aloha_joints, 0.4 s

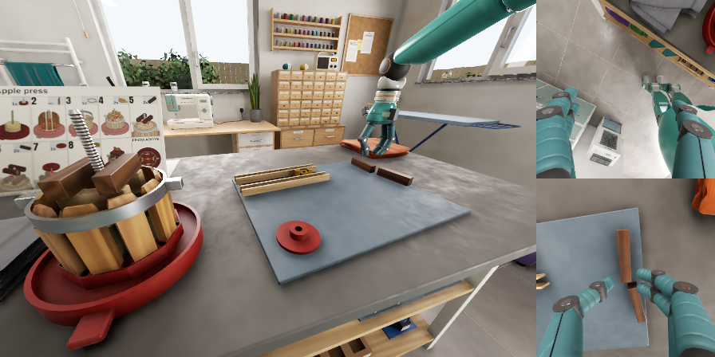R joints 80 94 -109 60 124 -64 88, 364 -691 897, 1 0 -100, -44 -90 0, 30, tips 0 -24 146, 12 23 146, -12 23 146. L joints 103 112 -63 120 -58 108 -52, 275 392 1181, 0 0 -100, 0 -100 0, 126, tips 0 75 145, 12 -74 147, -12 -74 147. Torso joints 483. Base. Head -42 26. Camera 176 -62 1071, 67 -61 -44, -67 -74 0
[1.802, 1.952, -1.104, 2.092, -1.011, 1.890, -0.913, 1.00, 0.000, 0.075, 0.145, 0.012, -0.074, 0.147, -0.012, -0.074, 0.147, 1.402, 1.649, -1.901, 1.042, 2.172, -1.120, 1.535, 0.23, 0.000, -0.024, 0.146, 0.012, 0.023, 0.146, -0.012, 0.023, 0.146, 0.483, 0.000, 0.000, 0.000, -0.738, 0.452]

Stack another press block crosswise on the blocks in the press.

[1.802, 1.951, -1.104, 2.091, -1.011, 1.890, -0.912, 1.00, 0.000, 0.075, 0.145, 0.012, -0.074, 0.147, -0.012, -0.074, 0.147, 1.381, 1.634, -1.901, 1.035, 2.178, -1.104, 1.531, 0.23, 0.000, -0.023, 0.145, 0.012, 0.023, 0.146, -0.012, 0.023, 0.146, 0.483, 0.000, 0.000, 0.000, -0.737, 0.452]
